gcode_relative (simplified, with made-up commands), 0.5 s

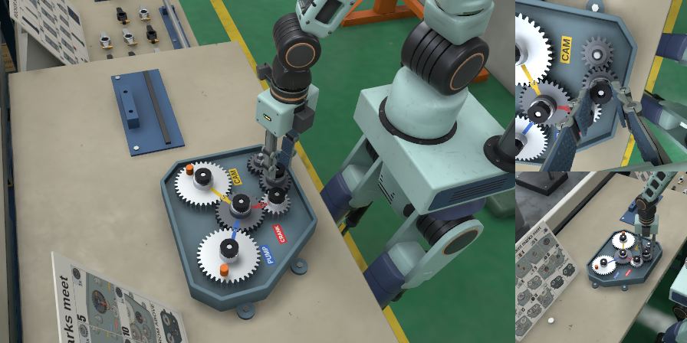R 298 -32 101, 0 -1 -100, -91 -42 0, 31. Base. Camera 605 551 828, -27 -60 -75, -94 34 7

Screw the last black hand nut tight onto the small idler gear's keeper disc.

G91 G1 X0.0 Y0.0 Z0.0 A0.0 B0.0 C0.0 S18.2
